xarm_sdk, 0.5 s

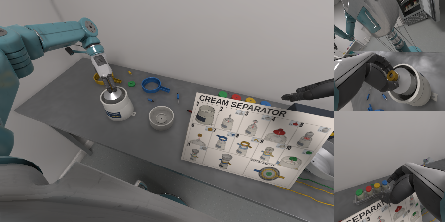R 476 -213 335, 44 44 -79, 71 -71 0, 26, tips 15 19 124, 15 75 126, 7 44 74. L 462 416 176, 0 0 -100, 55 83 0, 35, tips 15 -22 125, 24 -71 125, 6 -72 126. Base. Head 20 53. Camera 126 25 591, 57 20 -80, 34 -94 0
right.set_servo_cartesian([476.2, -212.9, 334.6, 179.9, -38.0, 45.1])
right.set_gripper_position(227)
right.move_thumb(15.3, 18.8, 124.2)
right.move_index(15.5, 74.8, 125.5)
right.move_middle(6.6, 44.0, 73.6)
left.set_servo_cartesian([461.9, 416.4, 175.8, -179.9, -0.1, 146.3])
left.set_gripper_position(308)
left.move_thumb(15.3, -21.9, 124.5)
left.move_index(24.1, -71.3, 125.3)
left.move_middle(6.1, -72.0, 125.9)
base.move(0.0, 0.0, 0.0)
head.move(19.6, 53.1)

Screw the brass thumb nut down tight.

right.set_servo_cartesian([476.2, -213.0, 334.3, 179.9, -37.9, 45.1])
right.set_gripper_position(225)
right.move_thumb(15.8, 19.0, 124.2)
right.move_middle(6.6, 43.1, 73.2)
left.set_servo_cartesian([461.7, 416.6, 175.9, -180.2, -0.1, 204.9])
left.set_gripper_position(309)
left.move_thumb(15.5, -21.6, 124.5)
left.move_index(24.1, -71.7, 125.3)
left.move_middle(6.0, -71.3, 125.8)
base.move(0.0, -0.1, 0.0)
